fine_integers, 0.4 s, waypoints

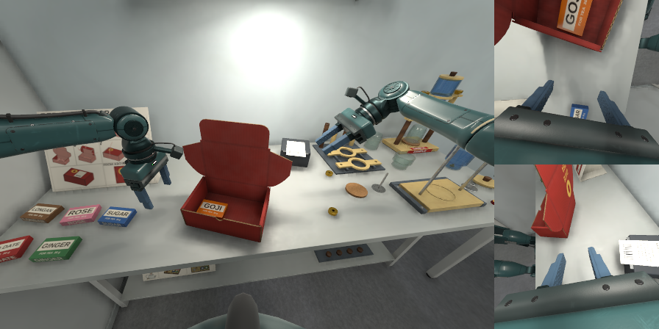R 584 -241 192, -4 74 -67, 100 5 0, 44. L 483 244 103, 1 0 -100, -98 19 -1, 84. Base. Camera 116 -1 473, 80 -1 -60, -2 -100 0
58397,-24134,19185,-16701,-17636,-7453,4355,48328,24396,10349,-19941,24215,-99,8388,0,0,0

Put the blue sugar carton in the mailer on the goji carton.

58408,-24158,19158,-16704,-17638,-7450,4355,47556,39671,8146,-20661,23616,-92,8388,0,1,-1
